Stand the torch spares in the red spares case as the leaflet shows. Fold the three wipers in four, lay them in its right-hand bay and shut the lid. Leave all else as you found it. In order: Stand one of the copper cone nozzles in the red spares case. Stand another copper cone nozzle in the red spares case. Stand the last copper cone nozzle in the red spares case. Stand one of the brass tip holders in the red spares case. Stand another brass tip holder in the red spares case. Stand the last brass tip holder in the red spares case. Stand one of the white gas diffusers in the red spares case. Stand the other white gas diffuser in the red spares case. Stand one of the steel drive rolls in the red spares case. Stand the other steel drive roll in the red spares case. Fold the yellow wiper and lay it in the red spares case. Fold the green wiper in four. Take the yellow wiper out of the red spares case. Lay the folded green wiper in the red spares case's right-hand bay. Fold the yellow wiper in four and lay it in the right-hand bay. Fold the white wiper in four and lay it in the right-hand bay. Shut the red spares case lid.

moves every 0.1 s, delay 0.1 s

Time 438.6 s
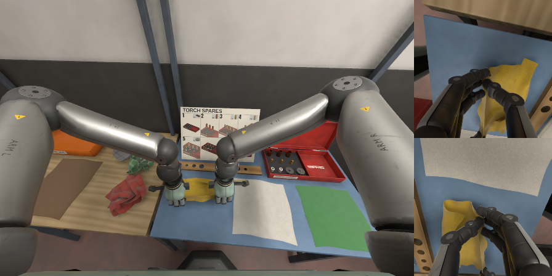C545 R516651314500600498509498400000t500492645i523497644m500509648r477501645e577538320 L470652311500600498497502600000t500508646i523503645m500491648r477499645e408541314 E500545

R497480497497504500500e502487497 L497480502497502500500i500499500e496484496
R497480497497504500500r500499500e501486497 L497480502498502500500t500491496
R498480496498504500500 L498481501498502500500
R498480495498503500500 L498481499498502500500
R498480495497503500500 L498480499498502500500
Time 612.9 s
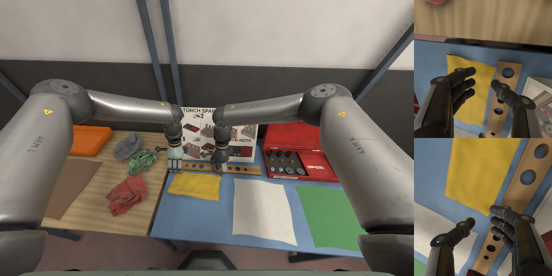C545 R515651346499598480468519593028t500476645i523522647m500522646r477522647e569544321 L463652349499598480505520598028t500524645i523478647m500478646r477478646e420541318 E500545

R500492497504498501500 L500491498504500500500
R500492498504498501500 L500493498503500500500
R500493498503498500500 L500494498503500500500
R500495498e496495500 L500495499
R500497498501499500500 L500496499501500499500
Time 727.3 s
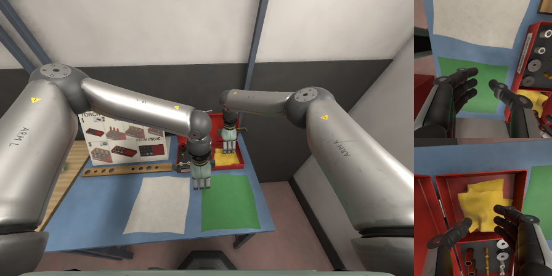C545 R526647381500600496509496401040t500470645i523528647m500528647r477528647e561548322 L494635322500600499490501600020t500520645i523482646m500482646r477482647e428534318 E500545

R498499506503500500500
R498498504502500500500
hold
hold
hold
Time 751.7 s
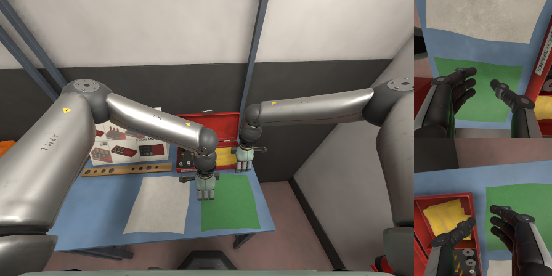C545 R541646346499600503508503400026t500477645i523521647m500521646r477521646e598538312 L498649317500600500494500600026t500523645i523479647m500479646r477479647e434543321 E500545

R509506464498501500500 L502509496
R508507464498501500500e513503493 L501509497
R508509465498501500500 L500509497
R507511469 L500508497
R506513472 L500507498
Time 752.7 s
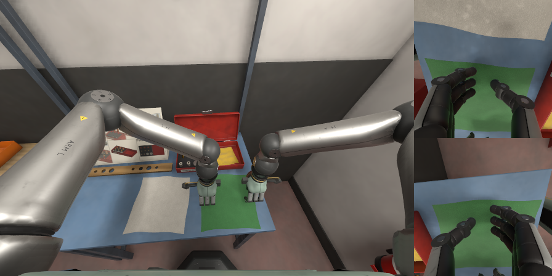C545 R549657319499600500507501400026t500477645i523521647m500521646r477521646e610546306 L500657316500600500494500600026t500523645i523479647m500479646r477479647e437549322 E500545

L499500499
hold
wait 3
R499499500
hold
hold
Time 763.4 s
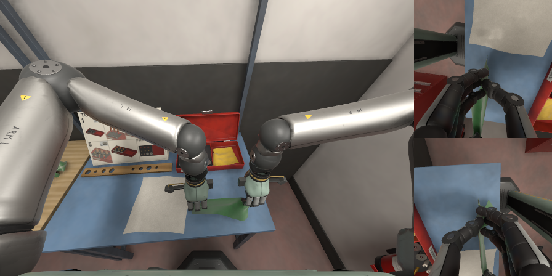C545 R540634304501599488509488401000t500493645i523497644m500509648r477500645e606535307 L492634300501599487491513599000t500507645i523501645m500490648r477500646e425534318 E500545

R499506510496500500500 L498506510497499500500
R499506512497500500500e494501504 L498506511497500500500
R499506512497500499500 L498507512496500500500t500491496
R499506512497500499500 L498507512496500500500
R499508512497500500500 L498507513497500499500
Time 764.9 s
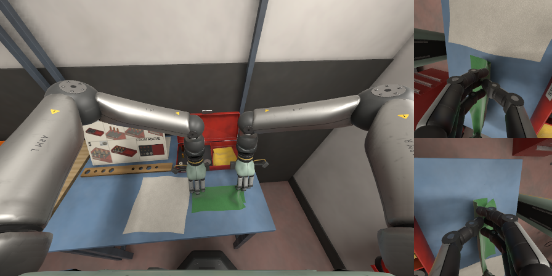C545 R538647324503594467509467406000t500493645i523497644m500509648r477500645e593543315 L490648320503594467491533594000t500507645i523501645m500490648r477500646e427544320 E500545

R500511510496500499500 L498511509496500500500
R499511510496500500500 L498511510496500500500
R499511509497500500500 L498511510496499499500
R500510509497500499500 L498511509497499499500
R500510508497500499500 L498510508497500500500
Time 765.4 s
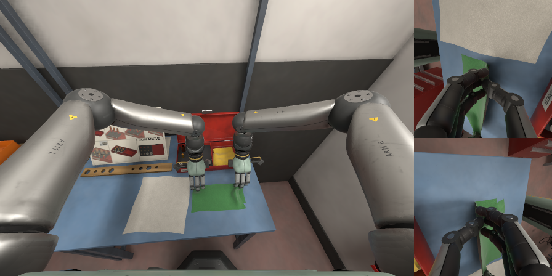C545 R538654330504592460509460409000t500493645i523497644m500509648r477500645e585548319 L489654325504592460491540591000t500507645i523501645m500490648r477500646e431549321 E500545

R499509508497500500500 L498509508497500500500
R500508507497500500500 L498508506497500500500
R500507506497500499500 L499507505497500500500m500510496
R500506504498500499500 L499506505498500500500
R500505504498500499500 L498505504498500500500
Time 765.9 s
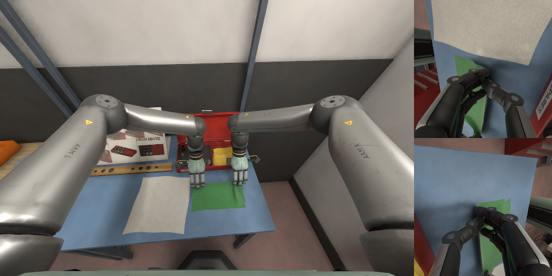C545 R537658334504589455508455411000t500493645i523497644m500509648r477500645e577552321 L489659329504589455491546589000t500507645i523501645m500490648r477500646e437553321 E500545

R500504502 L498504502
R500502501 L499503501499500500500
R501501500500500500500 L499501500
hold
hold
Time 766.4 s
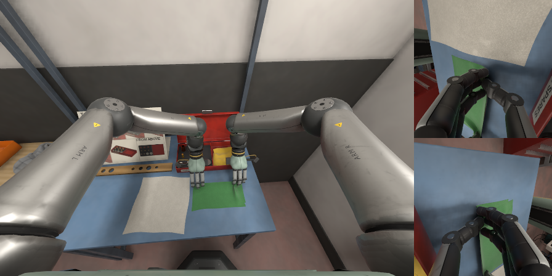C545 R537660335504588453508453412000t500493645i523497644m500509648r477500645e574554321 L489660331505588453492547588000t500507645i523501645m500490648r477500646e439554322 E500545

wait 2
R500499499501500500500 L498499499502500501500
R500498500502501500500t500505497i500504501m500494497r500502500 L499498500503500501500t500495497i500496500m500507497r500499499
R500497501504501500500t500495499i500514502m500503498r500511501 L499497501504499501500t500505499i500487501m500497498r500488500
R500497502506500500500t500485500i500520502m500512499r500516501 L499496502506499501500t500515500i500484501m500489498r500485500
R499497502507500501500t500483500i500516501m500514499r500517500 L499496503507500500500t500518500i500483501m500487499r500480501
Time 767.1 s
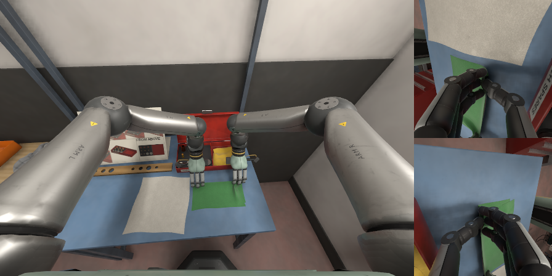C545 R537659336504591458508458410004t500490644i523507646m500511647r477508646e577552321 L488660332503591458491542590004t500510644i523492646m500488647r477492646e437553321 E500545

R498496502508500501500i500516501r500515501 L500496503508501500500i500485501m500488500r500484501
R499495503509500501500m500506500 L500496503509500501500m500494500r500490501
R499495503509500501500 L499495502509500501500t500504500
R500494502508500501500r500502500 L499493501509500501500t500501500
R499491501507500501500e509489497 L500491501508500501500
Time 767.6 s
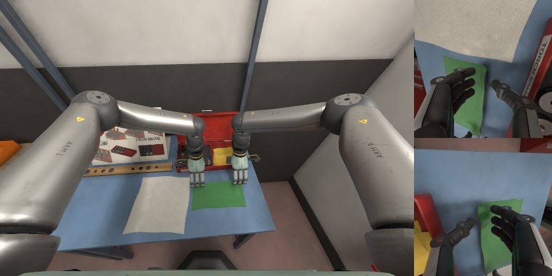C545 R537657339502596473509473404029t500476645i523523647m500523647r477523647e585549319 L488658334502596473491527596030t500525645i523477647m500477647r477478647e432548321 E500545

R499490500506500500500e506489498 L500490501506500500500
R500490499505500500500 L500490500505500500500
R499490499505500501500 L499490499504500500500
R499489499505500501500 L500490499504500500500
R500489499504500500500 L500489499505500500500
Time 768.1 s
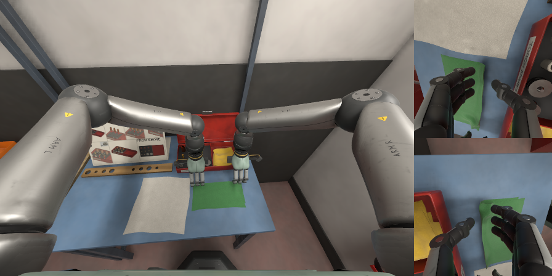C545 R537653339501599483509483402029t500475645i523523647m500523647r477523647e590545317 L488654335502599483491517598030t500525645i523477647m500477647r477477647e429545320 E500545

R500490499504500500500 L500489499504500501500
R499491500504500500500 L499491499503500501500
R499492499503500500500 L499493499503500500500
R500494499 L499494499503500500500
R499496499501500500500 L500496499
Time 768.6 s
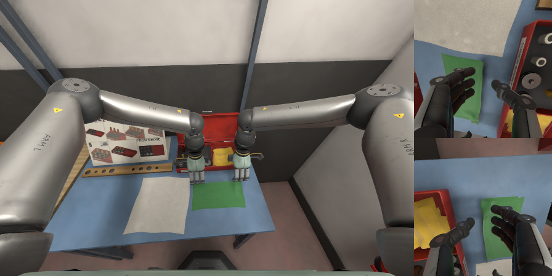C545 R537649340501599489509489401029t500475645i523523647m500523647r477523647e592542315 L488650335501599490490510599030t500525645i523477647m500477647r477477647e428541320 E500545

R499497499 L500497499
hold
hold
L499500499
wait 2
R500499494501504501500t500496500i500503500m500504500r500504500 L500498500501504499500
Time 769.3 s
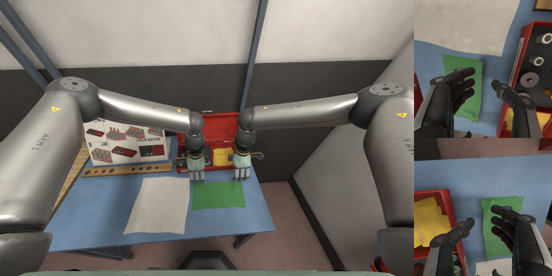C545 R537649340501599489509489401029t500475645i523523647m500523647r477523647e593542315 L488649335501599490490510599030t500525645i523477647m500477647r477477647e428541320 E500545

R499498489501507501500t500493500i500507500m500507500r500507500 L501497501501507499500
R499497487501508501500t500492500i500507500m500508500r500508500 L502497501501509499500
R499497486501509501500 L502497501501509499500
R498497485501510501500t500497500 L502497502501510499500
R497497485501511501500 L503497502501511499500
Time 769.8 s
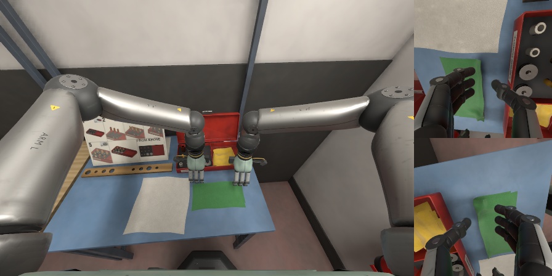C545 R536648333498600491493491401045t500468645i523530647m500531647r477531647e598543313 L489648336501600491507509599030t500525645i523477647m500477647r477477647e429539320 E500545

R497497484501512501500 L503497502501511499500
R496496483501513501500 L504496502501512498500
R495495482501513502500 L504496502501513498500
R495496481502514501500 L505496502501514498500
R494496481502515501500 L506496501501515498500
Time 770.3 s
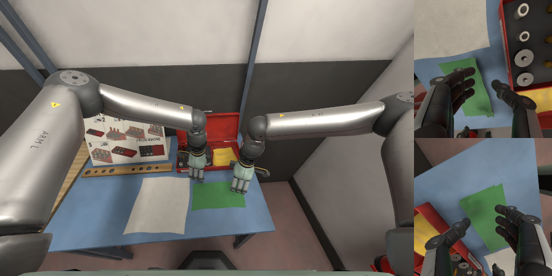C545 R534646324494600495469493405045t500468645i523530647m500531647r477531647e603544310 L492646338502600493531506595030t500525645i523477647m500477647r477477647e431537319 E500545

R493496482502515501500 L507495500501515498500
R493496482502514501500 L507496500500514498500
R493496483502514501500 L507496500500514498500
R493496484501513501500 L507496499500513498500
R493496485501513500500 L507496499500513498500
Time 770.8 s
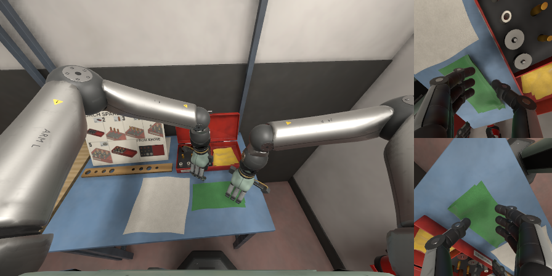C545 R531644316491600501445496417045t500468645i523530647m500531647r477531647e605545310 L496644339504600492555504583030t500525645i523477647m500477647r477477647e434535319 E500545

R493496487502512500500 L506497498500512499500
R493497488502511500500 L505497498501511499500
R493497489501510500500e494497503 L506497498501510498500
R493497490501509500500e492496503 L506497498500509498500e505498498
R494497491501508500500 L505497497499508499500
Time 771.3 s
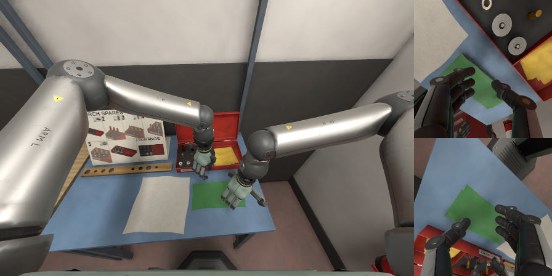C545 R528641310492599506428498430045t500468645i523530647m500531647r477531647e601542311 L500641338505600492571502570030t500525645i523477647m500477647r477477647e437531319 E500545

R495497493501507500500 L504496498500507499500
R497499495501505500500 L502499498500505499500
hold
hold
hold
Lt500502501i500496501m500497501r500495501
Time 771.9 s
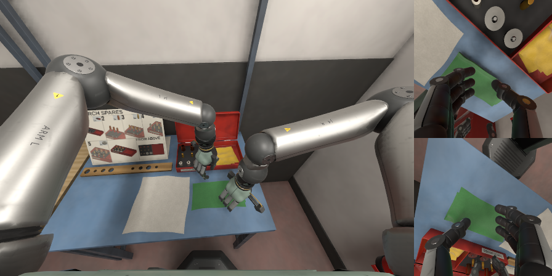C545 R526640308492599507423498436045t500468645i523530647m500531647r477531647e599542312 L501641338505599491577502564030t500525645i523477647m500477647r477477647e438530319 E500545

Lt500515505i500483503m500485504r500481503
Lt500530505i500455501m500467504r500455501
Lt500543501i500432487m500456500r500433487
Lt500540496i500438480m500462496r500445485
Lt500527495
Lt500516495i500484489r500486491
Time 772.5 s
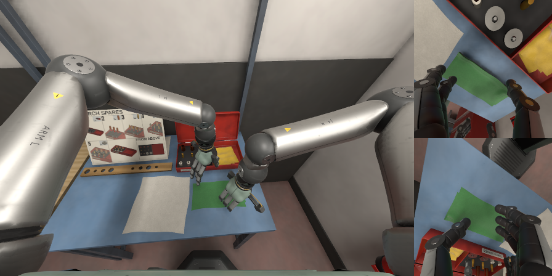C545 R526640308492599507423498436045t500468645i523530647m500531647r477531647e599542312 L501641338505599491577502564116t500566648i523409638m500432649r477411639e438530319 E500545

Li500493494r500489491
Lt500504499
Lt500498499i500498498m500503500r500494495
R499499499500501500500 L500499498500501500500t500493500m500507500
R498499498500502500500 L501500498500502500500t500490500m500510500
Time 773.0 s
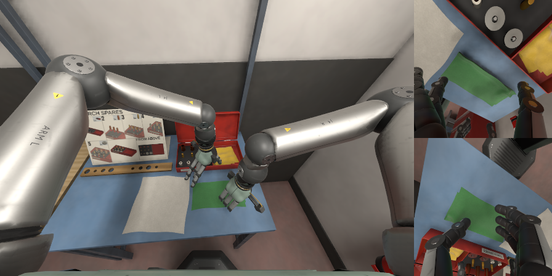C545 R526640308492599507423498436045t500468645i523530647m500531647r477531647e599542312 L501641338505599491577502564126t500574645i523398629m500428647r477398629e438530319 E500545

R497500498500503500500 L502500498500503500500t500489500m500511500
R497500498500503500500 L502500499500503500500t500490500m500511500
R497500498500504500500 L502501499500504500500t500492500m500511500
R496500498501505500500 L502501498500505499500t500494500m500511500
R495500498501506500500 L503501497500506499500t500494499m500511499
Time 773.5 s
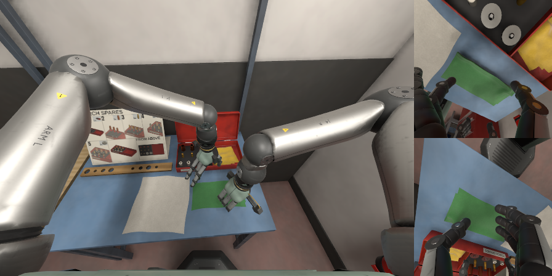C545 R525641308492599508419498441045t500468645i523530647m500531647r477531647e597543314 L502641338505599490581502559098t500560646i523398629m500445647r477397629e440531319 E500545

R494500498501506500500 L503501498500506500500t500494499m500511500
R494500498501506500500 L503501498499506500500t500493499m500511500
R495500498500507500500 L503501498499507499500t500492499m500512500
R495500497500507500500 L503502498500507499500t500491500m500512500
R495500497501507499500 L504502497500507500500t500491500m500512500
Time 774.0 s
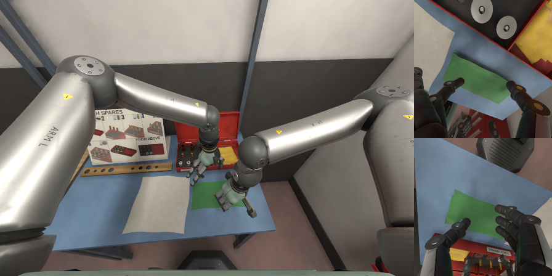C545 R523641307493599510413499451045t500468645i523530647m500531647r477531647e592543316 L504642337505599489587501549073t500551645i523398629m500461647r477397629e443531319 E500545

R495500497501507499500 L504501497500507500500t500491500m500512500
R494500498501507500500e492497504 L503501498500507499500t500491500m500511500
R494500498501506500500e490493503 L503502498500506499500t500491500m500505500
R495500498501506500500e489492502 L503503498499506499500t500490500m500504500
R496500498500507500500e489492501 L503503498499507500500t500489500
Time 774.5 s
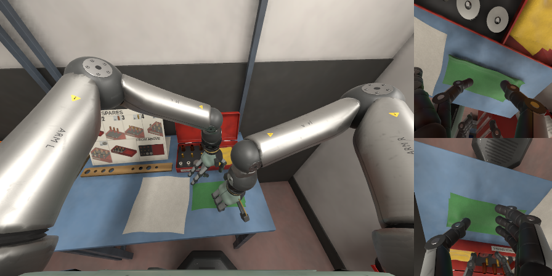C545 R520642306495599512407500463045t500468645i523530647m500531647r477531647e586541318 L507644336504599488593501537047t500540645i523398629m500475647r477397629e446531319 E500545

R495500498500507500500e490494502 L503502498500507500500t500488500
R496501498501507500500 L503503498500507499500t500498500m500502500
R495501498501507500500 L504504498500507499500t500497499i500501501m500507498r500502502
R494502498501507500500 L505506497499507500500t500499500i500499500m500501500r500500501
R494503498501507500500 L505508497499507500500t500495500m500499500
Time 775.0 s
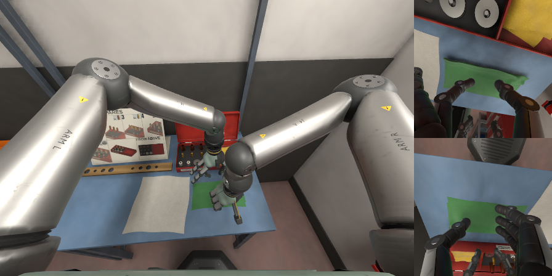C545 R518642306497599514403500476045t500468645i523530647m500531647r477531647e580539319 L509646336503599486597500524033t500531645i523398629m500480646r477398629e450532319 E500545

R495503497501506500500 L504510497499506500500
R495503498501506500500 L504510497499506500500t500495500
R495503498501506500500 L504510497499506499500t500498499i500502501m500504499
R496502498501506500500e492500502 L503509497500506499500t500499500i500501501m500499500
R496502499501505500500e490496501 L502508498500505500500t500499500r500498498
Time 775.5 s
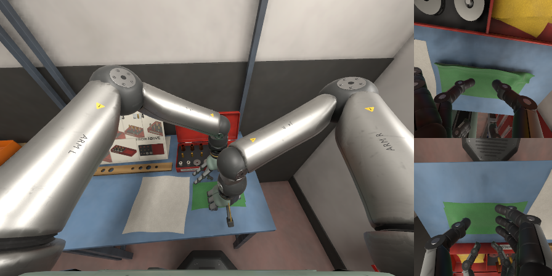C545 R515644305498599515401500488045t500468645i523530647m500531647r477531647e575541320 L511652335502599484599500513029t500525645i523398630m500479646r477399631e455536319 E500545

R496502499501504500500e492493501 L502507498500504500500
R498502498501504500500e492493500 L502506497499504500500
R498500499501503500500e495494500 L501504498499503500500r500497497e501510502
R498500499500502500500e498498500 L501503498500502500500e500511502
L501502499e501507501
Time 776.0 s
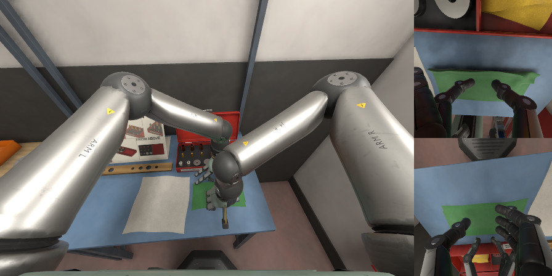C545 R514646305499599517400500495045t500468645i523530647m500531647r477531647e570538321 L513656334501598482600500505030t500525645i523398629m500477646r477399631e457540320 E500545

hold
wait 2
L499499499
hold
L499501499500501500500
L500504499
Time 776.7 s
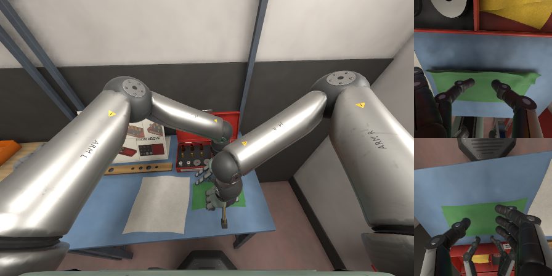C545 R514646305499599517400500495045t500468645i523530647m500531647r477531647e570538321 L513656334501598483600500504030t500525645i523398629m500477646r477399631e457541320 E500545

L500506498
L500507498500501500500
L500508499
L500508499500501499500e501512501
L500506499e497513502
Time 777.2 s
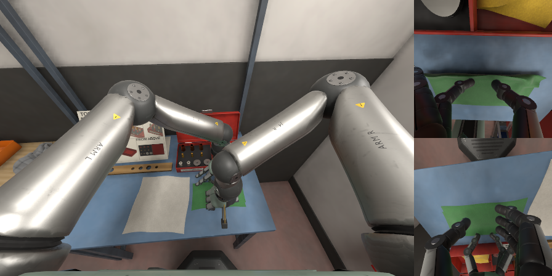C545 R514646305499599517400500495045t500468645i523530647m500531647r477531647e570538321 L513660334500598482600500503030t500525645i523398629m500477646r477399631e458544320 E500545

L499504499e498512501
L499502498
hold
hold
hold
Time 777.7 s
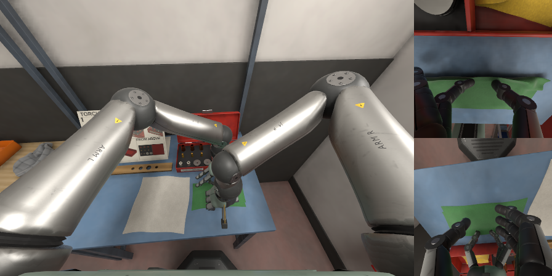C545 R514646305499599517400500495045t500468645i523530647m500531647r477531647e570538321 L513662334501598482600499502030t500525645i523398629m500477646r477399631e457547320 E500545

L499500499
L499502499
L500503499
L500502498
L500502498
Lm500500501
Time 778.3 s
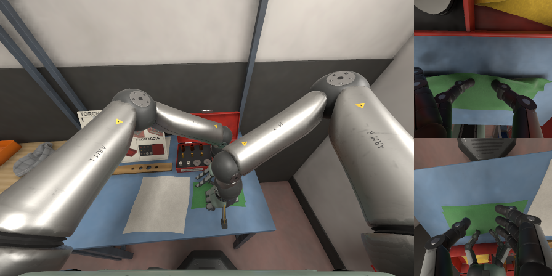C545 R514646305499599517400500495045t500468645i523530647m500531647r477531647e570538321 L513663334501598483600499502029t500524644i523398629m500477646r477399631e457548321 E500545

L499502498
R500500499 Lr500498498
Lt500497500i500501501m500505499r500499499
Lt500494499i500505504m500509498r500503502
Lt500495499i500508506m500508498r500505504
Lm500504499r500505504
Lt500496499i500506505m500503499r500501501
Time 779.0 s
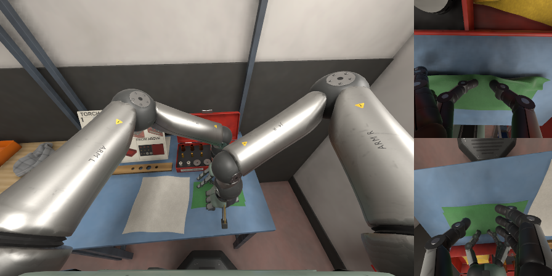C545 R514646305499599517400500495045t500468645i523530647m500531647r477531647e570538321 L513663334501598483600499502018t500520643i523405635m500485645r477407637e457548321 E500545

L498502499t500492498i500507504m500509497
Lt500490497i500507504m500513495r500501500
Lt500490497i500505504m500513495r500503502
L499501498t500492498i500507504m500509497
L499501498t500493499i500507504m500507498r500506504
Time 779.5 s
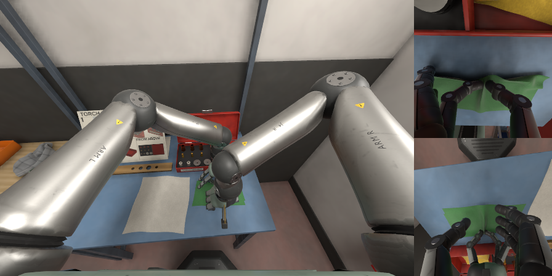C545 R514646305499599517400500495045t500468645i523530647m500531647r477531647e570538321 L513664334501598483600499502001t500512641i523411640m500494641r477409638e457548320 E500545

Li500501500m500507498
L499502499m500508498
Lt500492498m500509497
hold
Lm500510496
L499502499t500492497r500501500
Lm500511496
Lr500501501
Lr500504502
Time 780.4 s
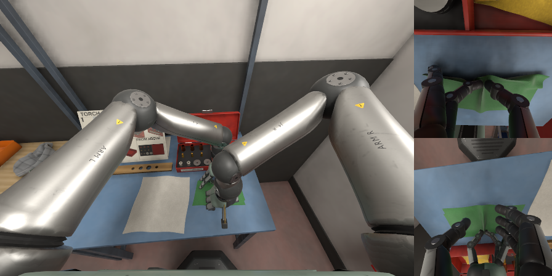C545 R514646305499599517400500495045t500468645i523530647m500531647r477531647e570538321 L513664334501598483600499502000t500511643i523416643m500493643r477415642e457548321 E500545

Lr500503502
Lr500499499
Lr500500499
L499501499r500500499
Lr500502501
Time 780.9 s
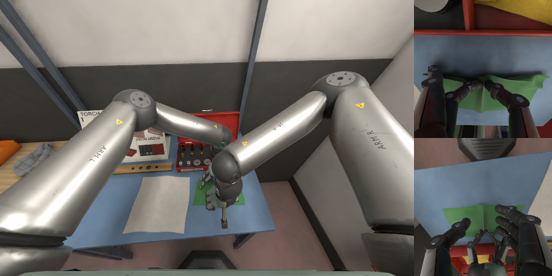C545 R514646305499599517400500495045t500468645i523530647m500531647r477531647e570538321 L513664334501598483600499502000t500511643i523416643m500494643r477418643e457548321 E500545

Lt500491497r500505502
hold
hold
hold
Lm500512495
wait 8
L499500499t500492497m500510496
Lt500493497
L499498500m500508497
L499496501500500501500
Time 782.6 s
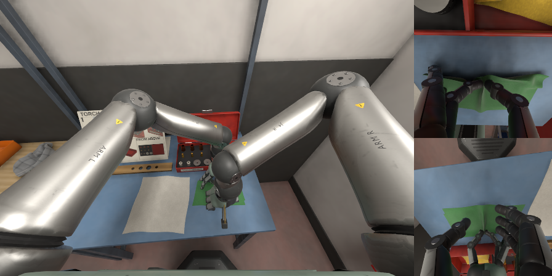C545 R514646305499599517400500495045t500468645i523530647m500531647r477531647e570538321 L513663334501598482600499502000t500511643i523416643m500493643r477422645e457548320 E500545

L499494501t500495498m500505498
L500493501t500498500i500495497m500501500r500499500
L500492502t500499500i500493495m500500501r500496498
L500493503i500492494r500494497
L499494504i500492495r500493497
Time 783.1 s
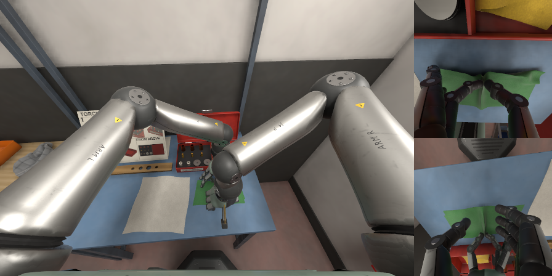C545 R514646305499599517400500495045t500468645i523530647m500531647r477531647e570538321 L513660335500598482600500502001t500511644i523414642m500493644r477421644e457546320 E500545

L499494504t500498500m500501500r500494497
L499494505i500493495r500496498
L500495505
L500496505m500502500r500498499
L500496505
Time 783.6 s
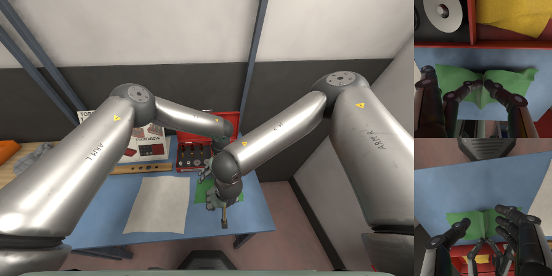C545 R514646305499599517400500495045t500468645i523530647m500531647r477531647e570538321 L513658338500598482600500502000t500510644i523409639m500492645r477414641e458544320 E500545

L499495505t500498499m500503499
L499495505
L500496504t500497499
L500497503
L499497502
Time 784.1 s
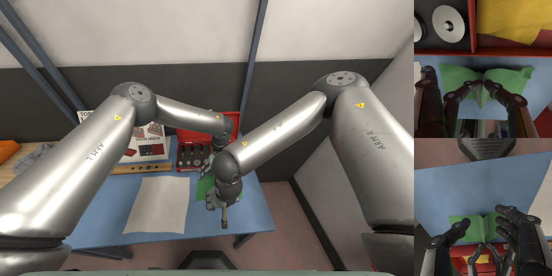C545 R514646305499599517400500495045t500468645i523530647m500531647r477531647e570538321 L513656341500598482600500502000t500511644i523409639m500493645r477412640e459544320 E500545

L499498502
hold
L500499499
hold
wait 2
R499500501t500503500i500496500m500496500r500496500
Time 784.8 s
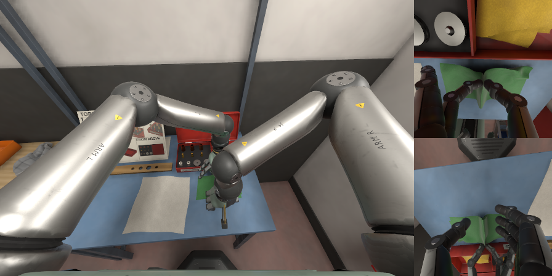C545 R514646305499599517400500495045t500468645i523530647m500531647r477531647e570538321 L513655342500598482600500502000t500510644i523409639m500492645r477412640e459543319 E500545

R499501503t500505500i500494500m500495500r500495500
R500503506m500495500r500495500
R500504508501501500500t500505500m500495500r500495500
R500504510t500502500m500498500r500498500
R500504512t500506499i500496499m500497499r500496499
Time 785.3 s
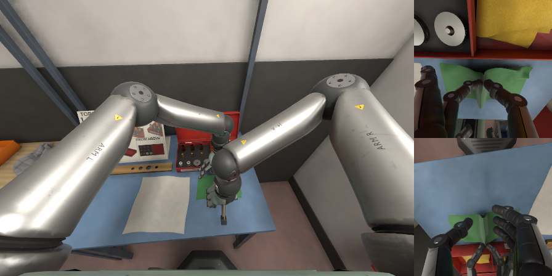C545 R514648309499598517400500496034t500473645i523525647m500525647r477525647e572540321 L513655342500598482600500502000t500510644i523409639m500492645r477412640e459543319 E500545

R500505513t500500501i500499500m500499500r500499500
R500505513t500501500
R500506513i500501500
R499507512
R499508510
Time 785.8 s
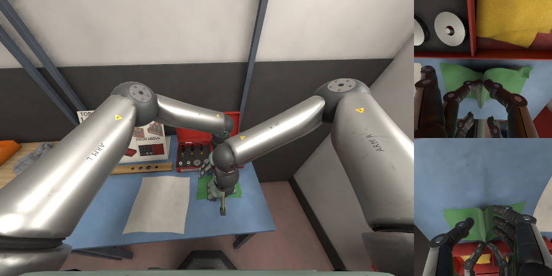C545 R514651317499599517400500496032t500475645i523524647m500524647r477524647e574542321 L513655342500598482600500502000t500510644i523409639m500492645r477412640e459543319 E500545

R500509509
R500511508
R499512505
R499511503
R500510502e497506501
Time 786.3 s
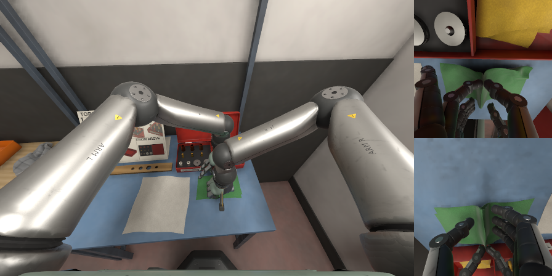C545 R514658321499599517400500496032t500475645i523524647m500524647r477524647e574547321 L513655342500598482600500502000t500510644i523409639m500492645r477412640e459543319 E500545

R500508501
R499505500
hold
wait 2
Rt500503500i500497500m500496500r500496500
Rt500505500i500495500m500495500r500495500
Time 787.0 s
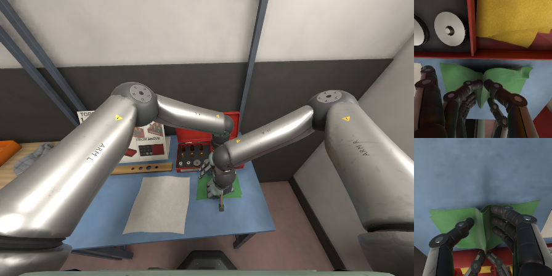C545 R514661322499598517400500496031t500475645i523524647m500524647r477524647e574549321 L513656342500598482600500502000t500510644i523409639m500492645r477412640e459544319 E500545

Rm500495500r500495500
Rt500505500i500495500m500495500r500495500
Rt500505500i500495500m500495500r500495500
Rt500505500i500495500m500495500r500495500
Rt500505500i500495500m500495500r500495500
